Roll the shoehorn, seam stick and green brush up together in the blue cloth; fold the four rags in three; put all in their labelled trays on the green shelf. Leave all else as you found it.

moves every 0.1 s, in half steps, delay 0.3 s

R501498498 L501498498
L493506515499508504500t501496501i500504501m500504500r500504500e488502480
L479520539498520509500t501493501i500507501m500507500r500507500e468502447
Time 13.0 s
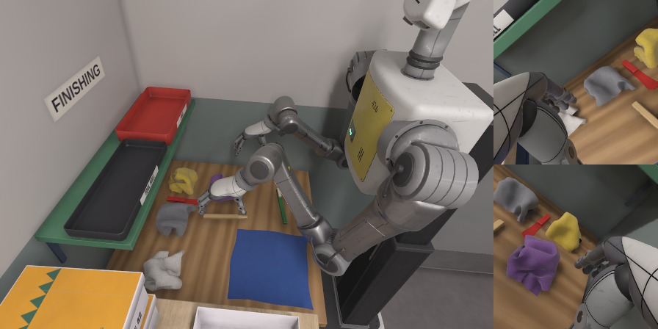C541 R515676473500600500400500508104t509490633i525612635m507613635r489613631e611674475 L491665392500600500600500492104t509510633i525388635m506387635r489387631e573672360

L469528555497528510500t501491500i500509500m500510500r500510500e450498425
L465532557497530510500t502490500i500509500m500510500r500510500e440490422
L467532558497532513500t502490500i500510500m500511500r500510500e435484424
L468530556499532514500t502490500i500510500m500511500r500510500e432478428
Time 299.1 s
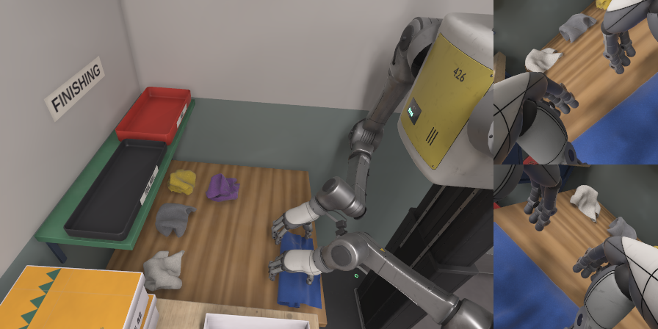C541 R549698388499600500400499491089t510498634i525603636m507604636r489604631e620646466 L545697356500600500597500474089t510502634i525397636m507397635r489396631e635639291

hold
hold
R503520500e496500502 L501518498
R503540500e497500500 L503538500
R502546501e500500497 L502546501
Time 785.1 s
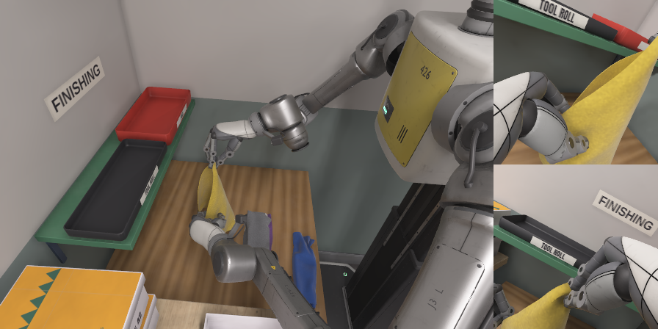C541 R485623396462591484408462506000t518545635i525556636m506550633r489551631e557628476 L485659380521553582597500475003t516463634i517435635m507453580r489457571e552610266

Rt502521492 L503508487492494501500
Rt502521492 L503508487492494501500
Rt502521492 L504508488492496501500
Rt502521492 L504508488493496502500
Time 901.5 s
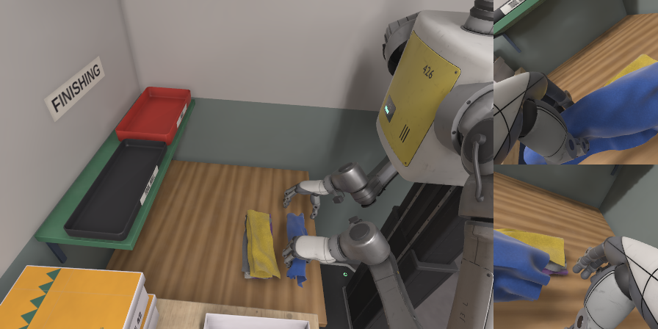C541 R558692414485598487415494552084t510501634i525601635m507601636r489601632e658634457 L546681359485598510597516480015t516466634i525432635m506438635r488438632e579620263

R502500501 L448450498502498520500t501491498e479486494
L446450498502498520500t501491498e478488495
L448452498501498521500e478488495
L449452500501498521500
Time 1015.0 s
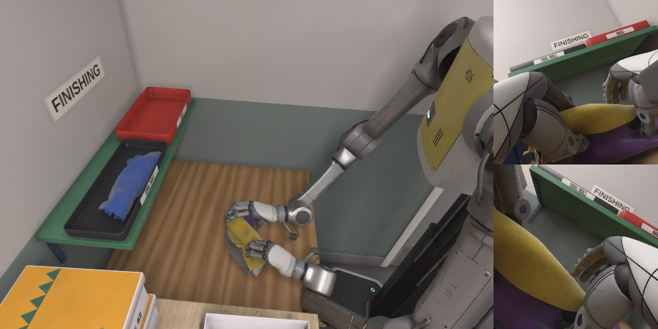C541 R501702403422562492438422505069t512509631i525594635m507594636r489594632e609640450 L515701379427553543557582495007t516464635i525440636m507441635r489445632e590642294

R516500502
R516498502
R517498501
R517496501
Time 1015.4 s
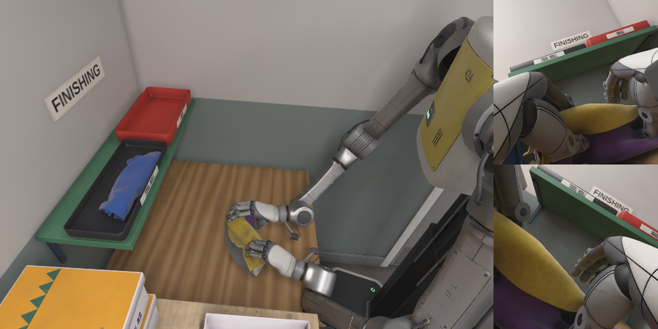C541 R503702404421561492438422505070t512508631i525594635m507594636r489594632e610641451 L515701379427553543557582495007t516464635i525440636m507441635r489445632e590642293

R516494502
R516492502
R517490501
R517488501
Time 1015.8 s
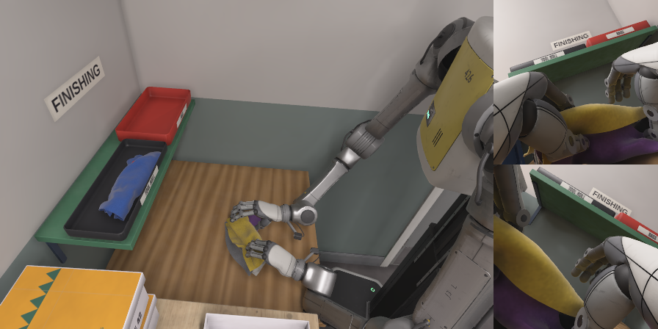C541 R506701404421561492438422505076t511502631i525594635m507594636r489594632e613641453 L515701379427553543557582495007t516464635i525440636m507441635r489445632e590642293

R517484501t500499500
R517484501
R517484501t501508503
R519484502500500500500t501509503
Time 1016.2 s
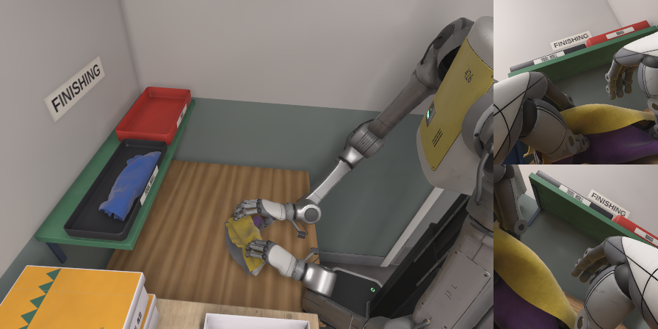C541 R509699404421561492438422505080t510498631i525594635m507594636r489594632e617642455 L515700379427553543557582495007t516464635i525440636m507441635r489445632e590642293

R522484502t501509502e529504508
R524484501500500497500
R526484503
R528484504500500497500
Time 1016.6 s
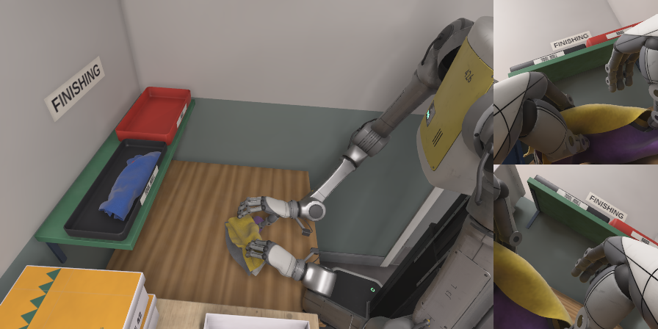C541 R512696404422562492438422505072t511505633i525594635m507594636r489594632e621643457 L515701379427553543557582495007t516464635i525440636m507441635r489445632e590642293

R525484504
hold
R504496501
hold
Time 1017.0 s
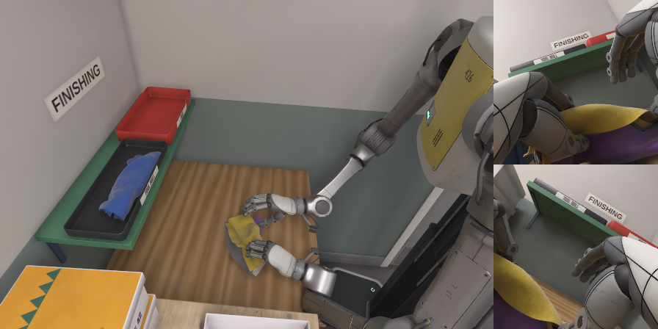C541 R517693405423564492436423505069t512508634i525594635m507594636r489594632e629643459 L515700379427553543557582495007t516464635i525440636m507441635r489445632e590642293

hold
hold
hold
R512496507499502492500
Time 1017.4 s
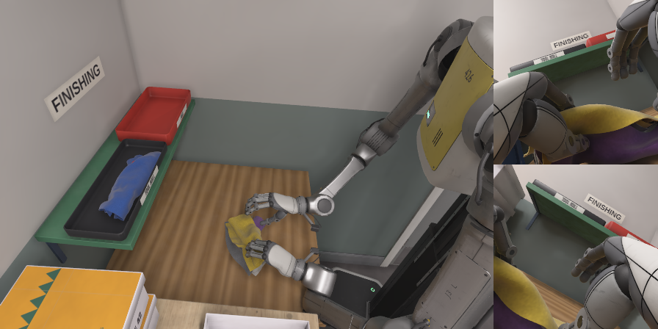C541 R518693405423563492436423505069t512508634i525594635m507594636r489594632e631644460 L515701379427553543557582495007t516464635i525440636m507441635r489445632e590642293

R522492515498502483500
R528490519498502480500
R525490520498504483500
R525492520498504483500
R525492517498504483500
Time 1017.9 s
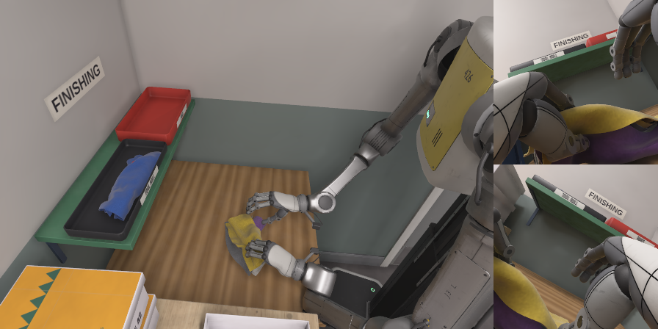C541 R520692406427568493432427506069t512508634i525594635m507594636r489594632e635644461 L515701379427553543557582495007t516464635i525440636m507441635r489445632e590642293

R525494517499504482500
R525494517499504482500
R524492519499504482500
R525492520499506482500
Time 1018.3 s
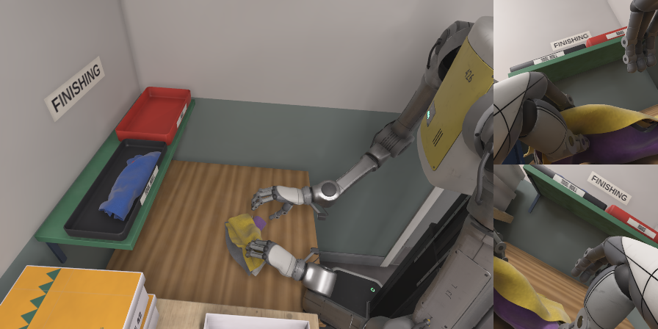C541 R526691410437577493423437509069t512508634i525594635m507594636r489594632e646645459 L515701379427553543557582495007t516464635i525440636m507441635r489445632e590642293

R524492519499506482500
R524492519499504482500
R524492519499504482500
R525494517499504482500
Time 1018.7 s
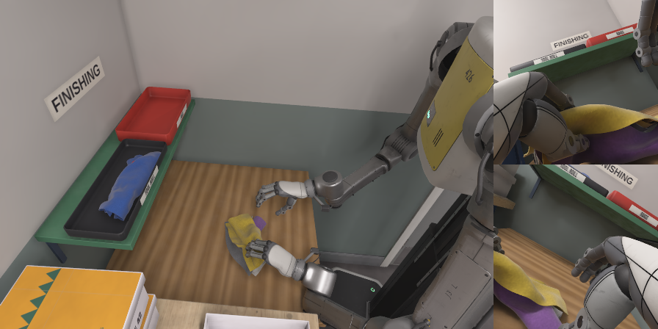C541 R531690414448585493415449512069t512508634i525594635m507594636r489594632e654645456 L515700379427553543557582495007t516464635i525440636m507441635r489445632e590642293

R525494517499504482500
R522492517499504482500
R516494512
R508498503
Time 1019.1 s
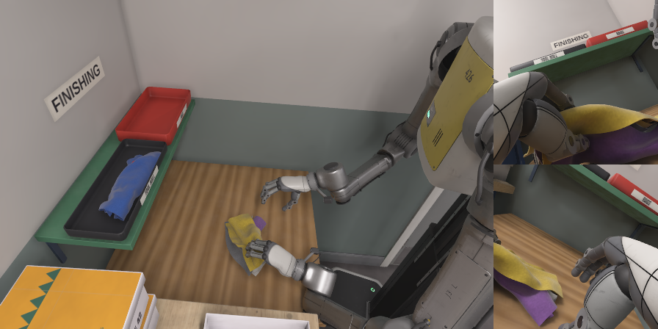C541 R536689418460591494409461515069t512508634i525594635m507594636r489594632e655644460 L515700379427553543557582495007t516464635i525440636m507441635r489445632e590642293

R503500500501500498500
R501498498
hold
Lt501490497
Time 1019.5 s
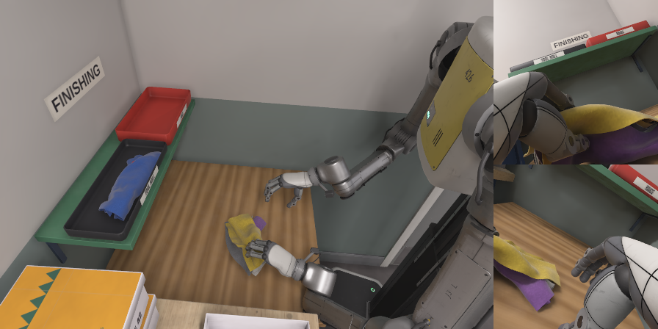C541 R539689421467594494406469516069t512508634i525594635m507594636r489594632e655643463 L515700379427553543557582495007t516464635i525440636m507441635r489445632e590642293

L500488500501500506500t501489497i499506498
L497478500500498510500t501489497
L496474502500498513500t501489497
L497472500500498513500t501489497
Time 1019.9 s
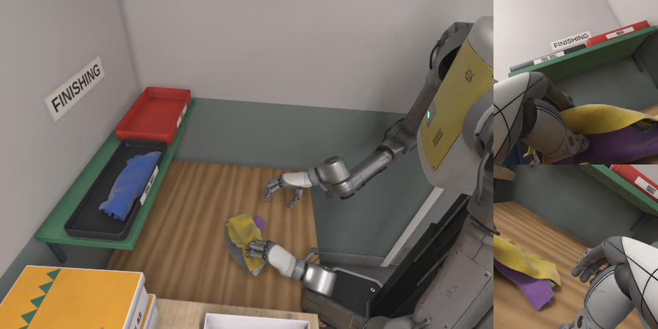C541 R539689420468595494406469516069t512508634i525594635m507594636r489594632e655643463 L515701379427553543557582495007t516464635i525440636m507441635r489445632e590642293

L496472499500498513500t501489497
L496474499500498513500t501489497
L494476501500498513500t501489497
L494474501500498513500t501489497
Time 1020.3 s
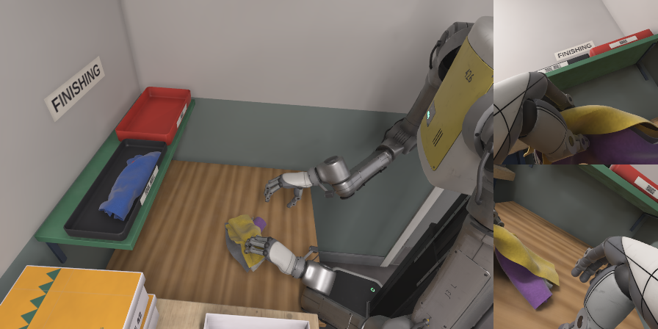C541 R539689420468595494406469516069t512508634i525594635m507594636r489594632e655643463 L514695379422546542549587496007t516463635i525440636m507441635r489445632e589642293

L496474502500498513500t501489497
L496474502500498513500t501489497e499500504
L494476501501498511500t501489497e499500504
L494476501503498510500t501489497e499500502
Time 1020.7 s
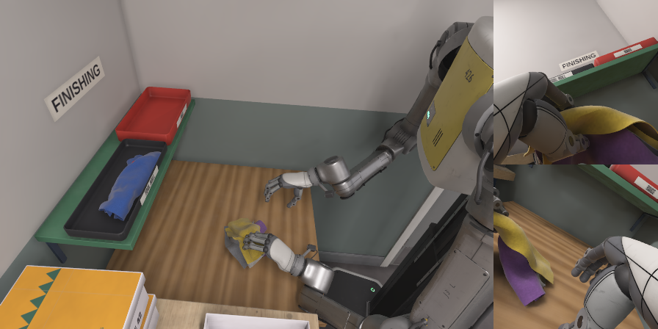C541 R539689420468595494406469516069t512508634i525594635m507594636r489594632e655643463 L512689379418539541542591496007t516463635i525440636m507441635r489445632e588642294

L494474501501498508500t501489497e497500500
L493474502501498508500t501489497
L494476501500498510500t501489497
L493476502500498510500t501489497
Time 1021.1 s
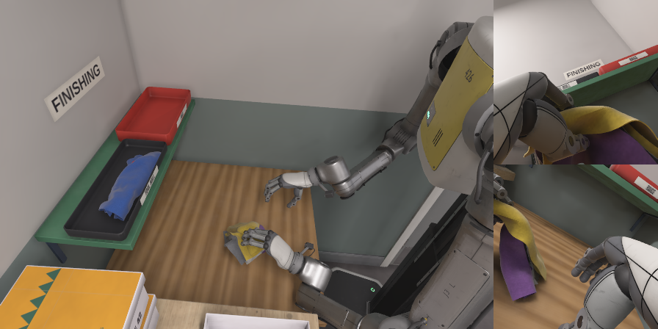C541 R539689420468595494406469516069t512508634i525594635m507594636r489594632e655643463 L511685379415533540535593497007t516463635i525440636m507441635r489445632e588642294

L492474501501498508500t501489497
L489474501501498508500t501489497
L486474502500498510500t501489497
L483474502500498510500t501489497
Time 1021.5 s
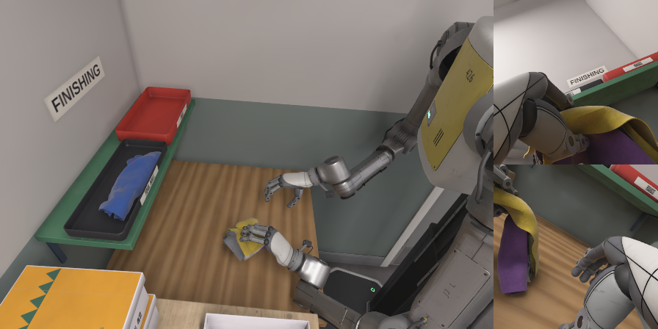C541 R540689420468594494406469516069t512508634i525594635m507594636r489594632e655643463 L510679380412528539529596498007t516463635i525440636m507441635r489445632e587642294

L480474502500498510500t501489497
L479476501501498508500t501489497
L480484497501498506500t501489497
Lt501489497
